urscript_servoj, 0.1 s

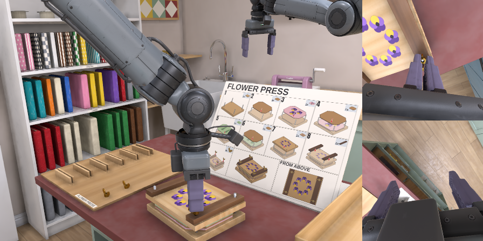R joints 43 -6 -12 68 0 -102 14, 662 -126 1200, 16 -3 -99, -2 -100 3, 94. L joints -18 73 -61 123 -15 -48 172, 76 317 946, 0 0 -100, -98 18 0, 10. Torso joints 773. Base. Camera -509 491 1286, 94 -24 -26, -26 -96 -4
servoj([0.7435, -0.1044, -0.2138, 1.1823, 0.0054, -1.7792, 0.2457]) # right
rq_move(0) # right
servoj([-0.3203, 1.2746, -1.0579, 2.1469, -0.2568, -0.8432, 3.0099]) # left
rq_move(229) # left
set_torso([0.773])
set_base([0.000, 0.000, 0.0000])

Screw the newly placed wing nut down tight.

servoj([-0.6024, 1.2101, -0.7354, 2.1487, -0.2816, -0.8525, 2.9949]) # left
rq_move(234) # left
